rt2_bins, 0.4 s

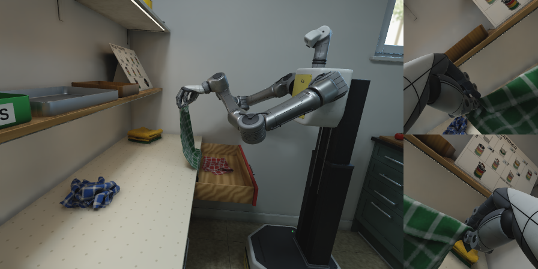R 742 -219 1125, 44 -4 -90, 89 -9 44, 0, tips 18 46 133, 25 57 136, 6 56 135, -11 51 131. L 741 55 1145, 44 0 -90, -90 0 -44, 0, tips 18 -45 134, 26 -57 136, 7 -56 136, -11 -51 131. Base. Camera 597 1216 1313, 2 -96 -26, -100 -4 7

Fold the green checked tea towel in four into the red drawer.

0 144 128 112 127 131 128 255 128 128 128 128 128 128 128 128 128 128 128 128 145 128 112 128 131 128 255 128 128 128 128 128 128 128 128 128 128 128 128 128 128 128
